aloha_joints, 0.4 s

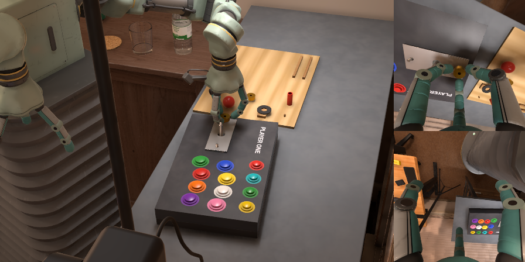R joints 103 42 -72 138 -107 125 146, 305 -169 274, 0 0 -100, 0 100 0, 142, tips 0 -82 147, 71 41 147, -71 41 147. L joints 45 62 -42 124 -153 135 165, 381 335 86, -1 0 -100, -96 29 1, 29, tips 0 22 146, 19 -11 146, -20 -12 147. Torso joints 409. Base. Camera 1208 -625 1022, -55 57 -61, 74 67 -5
[0.778, 1.076, -0.730, 2.171, -2.677, 2.354, 2.877, 0.20, 0.000, 0.022, 0.146, 0.019, -0.011, 0.146, -0.020, -0.012, 0.147, 1.797, 0.737, -1.249, 2.405, -1.864, 2.181, 2.547, 1.00, 0.000, -0.082, 0.147, 0.071, 0.041, 0.147, -0.071, 0.041, 0.147, 0.409, 0.000, 0.000, 0.000]

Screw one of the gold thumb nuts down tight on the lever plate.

[0.770, 1.072, -0.727, 2.170, -2.686, 2.355, 2.903, 0.17, 0.000, 0.018, 0.146, 0.015, -0.009, 0.146, -0.016, -0.009, 0.147, 1.797, 0.737, -1.249, 2.405, -1.865, 2.181, 2.547, 1.00, 0.000, -0.082, 0.147, 0.071, 0.041, 0.147, -0.071, 0.041, 0.147, 0.409, 0.000, 0.000, 0.000]
